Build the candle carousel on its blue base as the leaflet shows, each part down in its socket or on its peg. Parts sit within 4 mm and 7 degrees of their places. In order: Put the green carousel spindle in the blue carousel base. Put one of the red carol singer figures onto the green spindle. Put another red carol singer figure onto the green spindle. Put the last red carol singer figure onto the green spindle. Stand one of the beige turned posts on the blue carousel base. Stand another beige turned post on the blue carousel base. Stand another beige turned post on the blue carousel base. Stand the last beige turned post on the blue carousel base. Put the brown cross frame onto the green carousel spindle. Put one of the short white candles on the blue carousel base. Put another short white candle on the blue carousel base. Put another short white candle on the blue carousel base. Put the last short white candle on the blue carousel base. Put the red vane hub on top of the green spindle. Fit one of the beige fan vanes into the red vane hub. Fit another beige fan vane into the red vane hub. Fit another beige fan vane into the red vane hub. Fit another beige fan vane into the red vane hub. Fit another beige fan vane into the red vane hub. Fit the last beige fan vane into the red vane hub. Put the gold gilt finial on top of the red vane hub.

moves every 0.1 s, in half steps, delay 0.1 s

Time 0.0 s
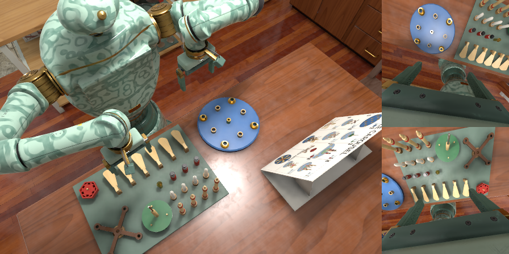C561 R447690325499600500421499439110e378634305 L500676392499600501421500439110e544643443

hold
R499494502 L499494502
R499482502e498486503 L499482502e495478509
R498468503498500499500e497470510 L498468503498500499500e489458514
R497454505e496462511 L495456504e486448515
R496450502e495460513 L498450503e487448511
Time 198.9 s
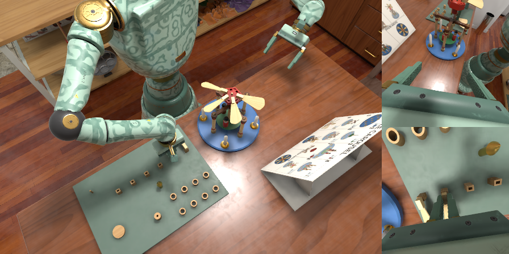C561 R472743352501600498416499445011e412650336 L580707439444564447431500572110e572661527

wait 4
R500492500
R500484500
R500472500
R500460500
R502440501
R503418502
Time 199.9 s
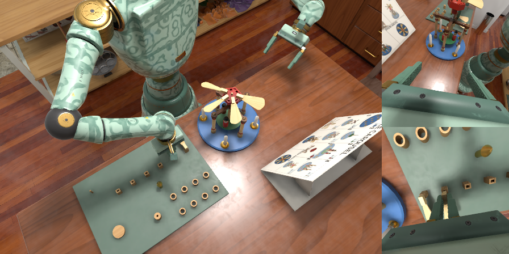C561 R472736352501600497416499445011e409645336 L580707439444564447431500572110e572661527

R510396506
R517380510502504501500
R528378519502520501500
R539382525502538501500
R551394535503554502500
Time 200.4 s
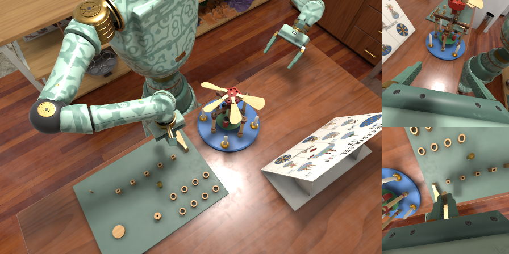C561 R476707355501600497411500454011e409634335 L580707439444564447431500572110e572661527

R565406543503566502500e577466488
R577426550503572502500
R586444558504570500500
R593462562505570499500
R596476566504570498500
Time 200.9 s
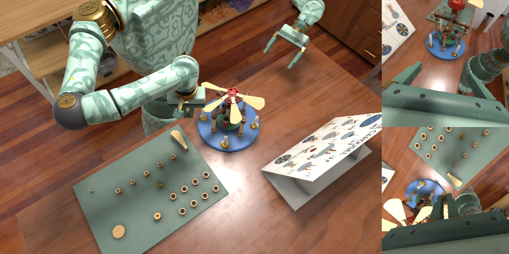C561 R493687366499600500400499507011e429629333 L580707439444564447431500572110e572661527

R597486567504570498500
R600490566504570498500
R602490567504570498500
R598494565502566497500
R589506557500548496500
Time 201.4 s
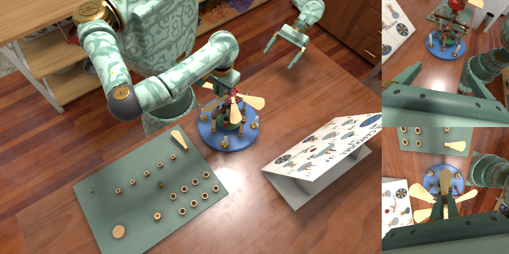C561 R522682385500600503430497571011e465633344 L580707439444564447431500572110e572661527

R572520547499528497500
R544530528501512498500
R521532512
R505522503
Re499514502
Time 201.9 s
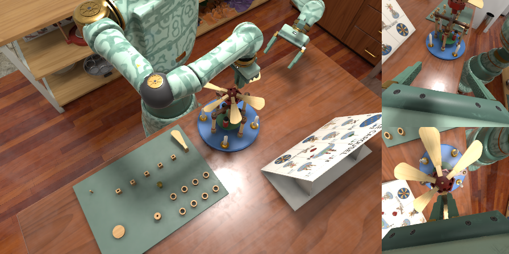C561 R536688394501600504445498583011e475637351 L580707439444564447431500572110e572661527

hold
hold
hold
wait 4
R500502500
R500506500
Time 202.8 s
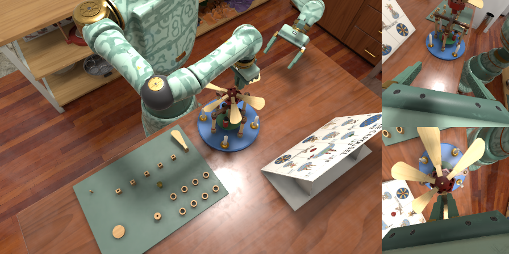C561 R536689394502600504444498583011e475638352 L580707439444564447431500572110e572661527

R498508499
R498508499
R499508502
R499508502
R499510502497500501500
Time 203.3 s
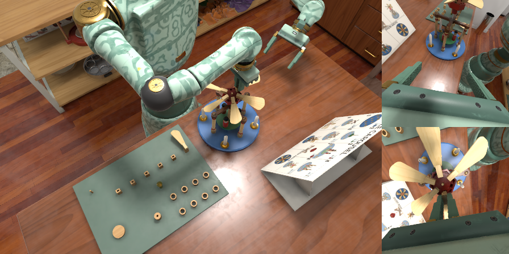C561 R536691394502600504444498583011e474640352 L580707439444564447431500572110e572661527

R500510500
R500508500500500500500
R499508502
R499508502
hold
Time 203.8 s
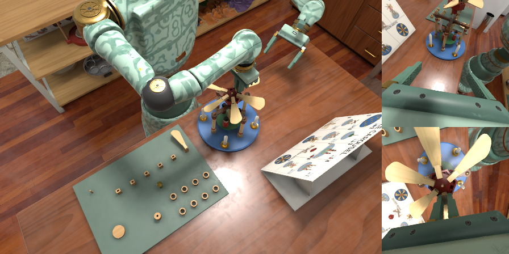C561 R536694394501600503444498583011e475641352 L580707439444564447431500572110e572661527

hold
hold
R498498499500500500510
R498498499500500500509
hold
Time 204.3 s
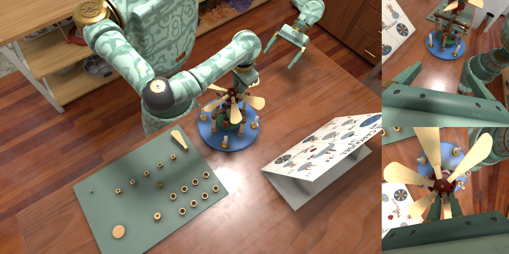C561 R536694394501600503444498583021e475641352 L580707439444564447431500572110e572661527

hold
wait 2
R500484500
R497470498
R481464489500494500500
R460468477500486500500
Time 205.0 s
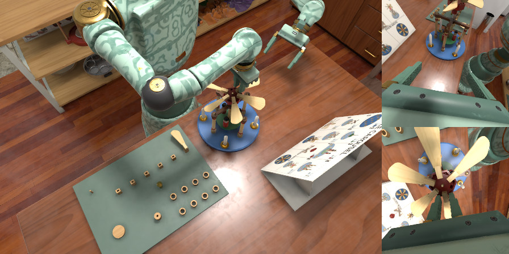C561 R536691394501600503444498583020e475639352 L580707439444564447431500572110e572661527

R434476459500462500500
R416486446497436501500
R406492439496422502500
R406496439496416502500e407476457
R406502439496414502500
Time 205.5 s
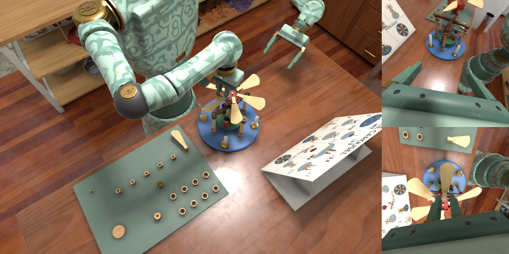C561 R515686380500600501411500546020e452631338 L580707439444563447431500572110e572661527

R407512441496414502510
R412532445496414502500
R420556450497414501500
R435580457497420501500
R448598467497432501500
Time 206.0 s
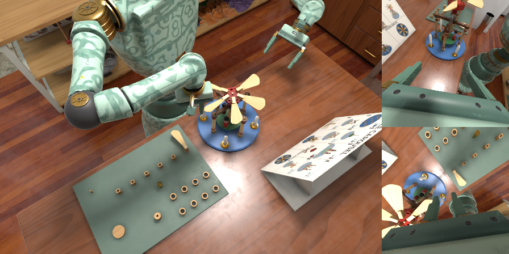C561 R493695366501600499405500468030e427631333 L580707439444564447431500572110e572661527

R460614477497458501500
R471624483
R483614490
R490602494
R495574497
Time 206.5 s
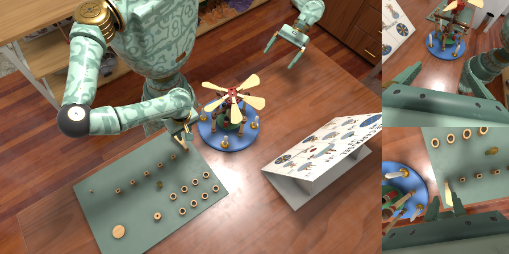C561 R485725361501600498417500445030e424644334 L580707439444564447431500572110e572661527

R498548499
R500522500
R499506502
hold
hold
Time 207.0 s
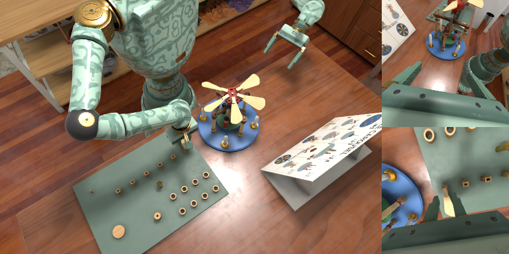C561 R484734360501600498416500445030e424648335 L580707439444564447431500572110e572661527

R502498501500498500500
hold
R500500500500500500500
hold
hold
hold
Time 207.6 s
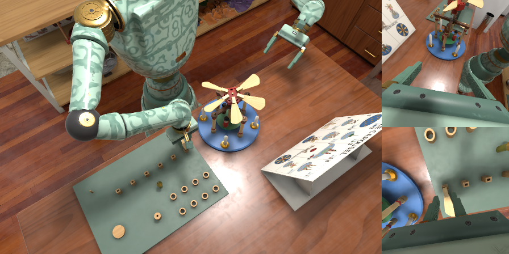C561 R485734360501600498417500445030e425648335 L580707439444564447431500572110e572661527

R497518501
R497536501
R497542501
R498534499
R500520500
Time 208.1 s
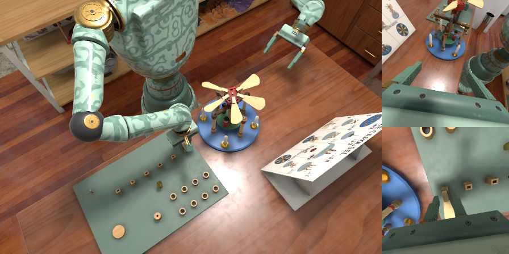C561 R484742360501600498417500445030e426651336 L580707439444564447431500572110e572661527

hold
hold
R497500501500502500470
hold
hold
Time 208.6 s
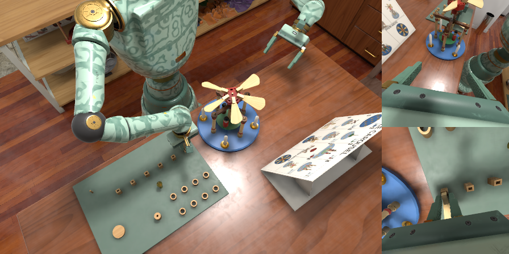C561 R484743360501600498416500446011e426653336 L580707439444564447431500572110e572661527

R500498500
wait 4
R500492500
R500484500
R500472500
R500460500
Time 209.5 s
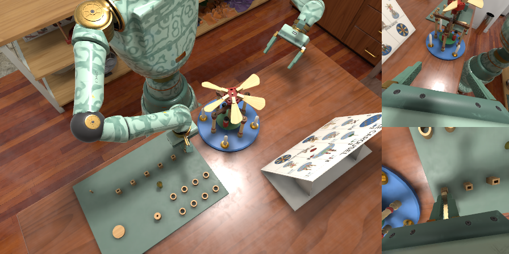C561 R484740360501600498416500445011e425651336 L580707439444564447431500572110e572661527

R500440500
R502420501500500500500
R506398506
R513380510500502500500
R520376517502508501500
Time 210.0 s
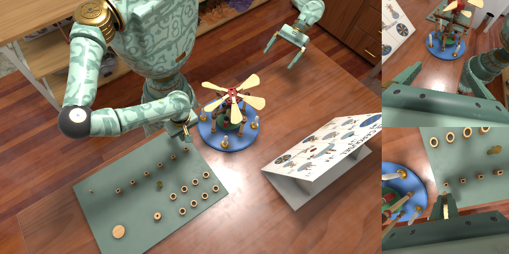C561 R485720361502600498416500446011e422642334 L580707439444564447431500572110e572661527

R526378522503516502500
R539384532503524502500
R552392545503528502500
R569410557504530500500
R580430568504530500500
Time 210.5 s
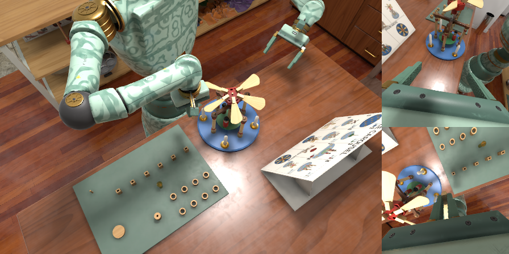C561 R496689369501600499407500462011e430628333 L580707439444564447431500572110e572661527

R591450577504530500500
R595470579504528500500
R595482579505526499500
R590494576504524498500
R571518561502516497500
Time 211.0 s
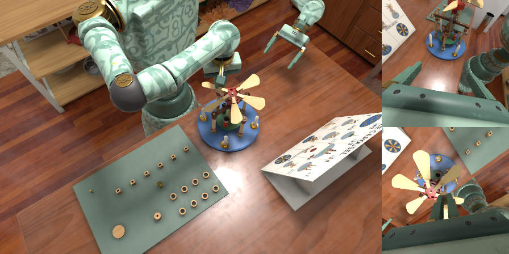C561 R522679391500600503400500490011e465625345 L580707439444564447431500572110e572661527

R550540541501508498500
R525546520
R509540508
R502522501
hold
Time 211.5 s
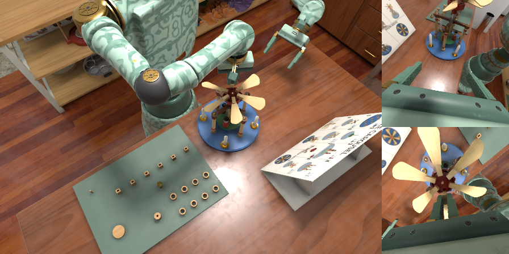C561 R529689397500600503400501494011e473630350 L580707439444564447431500572110e572661527

hold
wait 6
R500502500501500498500
R500506500
R499508502503502499500
R497510501
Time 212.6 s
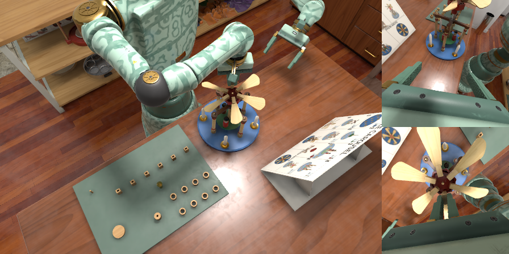C561 R530689397501600504400502494011e472631349 L580707439444564447431500572110e572661527

R497510501
R500510500
R500508500
R499508502
R499508502
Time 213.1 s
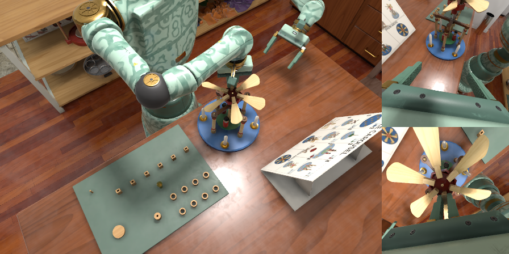C561 R530692397501600505400501495011e472633349 L580707439444564447431500572110e572661527

R499510502
R499508502
hold
hold
hold
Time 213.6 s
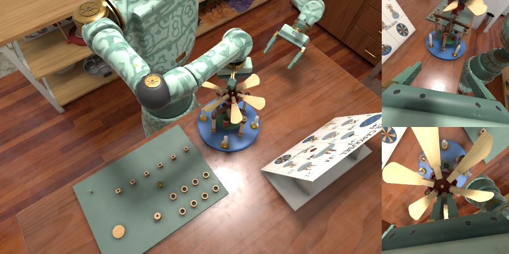C561 R530694397501600505400502495011e472634349 L580707439444564447431500572110e572661527

R498500499500500500510
R498500499500500500509
hold
hold
hold
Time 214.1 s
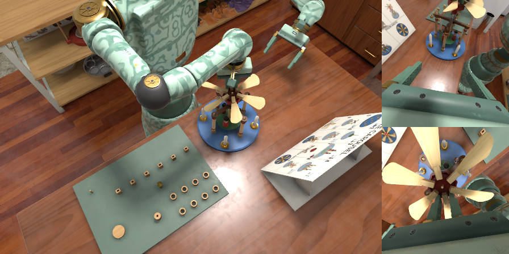C561 R529694397501600505400502495020e472634349 L580707439444564447431500572110e572661527

hold
R500484500e500498500
R498466499
R493444496
R487432487
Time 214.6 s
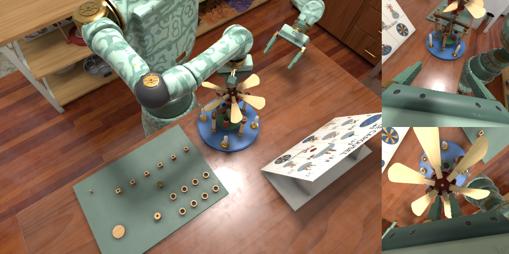C561 R529688397501600505400502495020e472631349 L580707439444564447431500572110e572661527

R470440468
R452462448500502500500
R432494427499506502500
R418524414499508502500
R417542409499508502500
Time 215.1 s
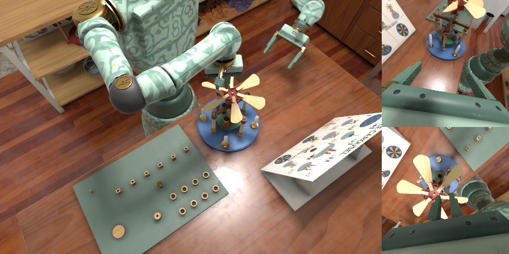C561 R517680384502600504400502497020e460625341 L580707439444563447431500572110e572661527

R419550410497510501500
R417554409496510502500e387530475
R416554411498510503520
R416554411498510503500
R418552412497510501500
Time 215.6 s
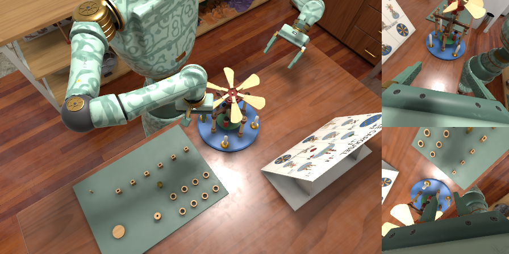C561 R493696357501600503400501507040e424633333 L580707439444564447431500572110e572661527

R418552412497510501500
R418552412497510501500
R419554413496510502500
R421560414498510503500
R430572422499510502500
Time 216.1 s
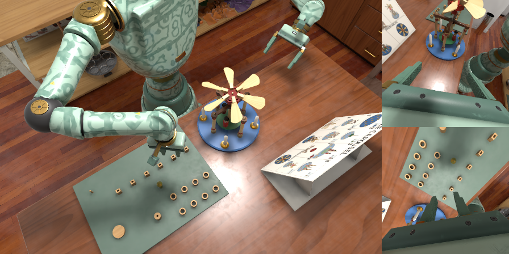C561 R472711333500600502401500516040e401637337 L580707439444564447431500572110e572661527

R439584434497508501500
R456588453
R472584472
R488566486
R496544495
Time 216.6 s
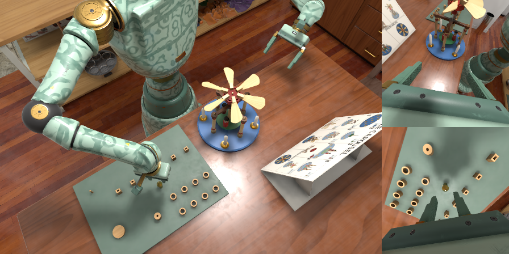C561 R461733322500600501402500520040e400643338 L580707439444564447431500572110e572661527

R500520500
hold
hold
hold
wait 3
R502512501
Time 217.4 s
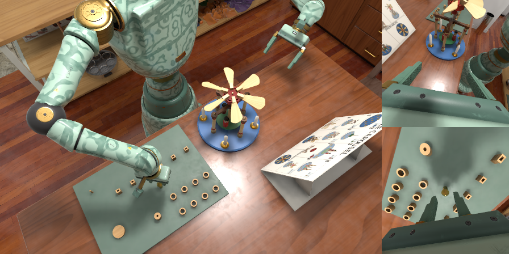C561 R461735322500600501402500520040e400644338 L580707439444564447431500572110e572661527

R501526503
R499536502
R499538502
R500534500
R500524500
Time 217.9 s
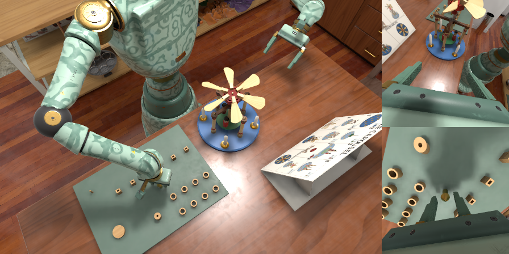C561 R461744322500600501402500520040e404648338 L580707439444564447431500572110e572661527

R499514502
hold
hold
R500498500500500500460
hold
